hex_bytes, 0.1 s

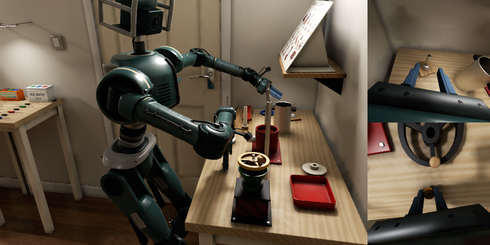R 131 609 1011, -1 100 1, -14 0 -99, 25. L 489 507 1520, 77 53 -36, -43 0 -90, 44. Base. Camera 633, -2 38 92, 100 6 0

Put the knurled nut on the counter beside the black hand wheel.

7FF7FC806800800800FF980080080080080080099F800800800
